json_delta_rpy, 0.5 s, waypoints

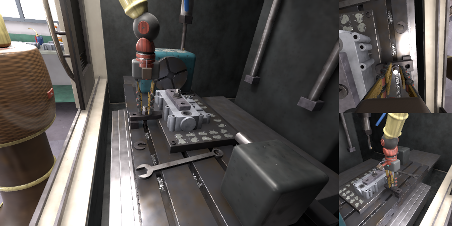R 584 -219 75, 0 0 -100, -100 7 0, 23. Camera 493 -785 359, 29 84 -47, 96 -28 8

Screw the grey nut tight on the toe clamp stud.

{"arm": {"position": {"x": 0.3, "y": -1.0, "z": 0.2}, "rotation": {"roll": 0.0, "pitch": -0.5, "yaw": -65.4}, "grip": 0.13}}
